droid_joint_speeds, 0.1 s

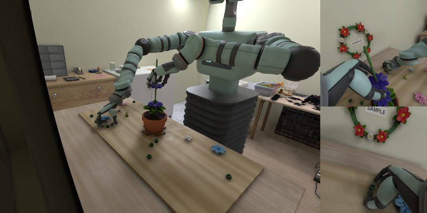R joints 87 33 -113 63 -144 18 -61, 665 -93 830, 11 49 -87, 98 -21 1, 17, tips 14 19 90, 14 60 91, 5 37 62. L joints 75 55 -61 114 77 -65 100, 507 33 1033, -7 -50 -87, -99 15 0, 32, tips 13 -8 105, 12 -69 105, 5 -37 53. Torso joints 261. Camera 901 557 1207, -58 -72 -37, -79 61 5

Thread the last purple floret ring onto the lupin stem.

[0.00, 0.00, 0.00, 0.00, 0.00, 0.00, 0.00, 0.79, 0.000, 0.000, 0.000, 0.000, 0.000, 0.000, 0.000, 0.000, 0.000, -0.10, -0.03, -0.19, -0.05, -0.30, 0.23, 0.01, 0.78, 0.000, -0.010, 0.001, 0.000, 0.000, 0.000, 0.000, 0.000, 0.000, 0.001]
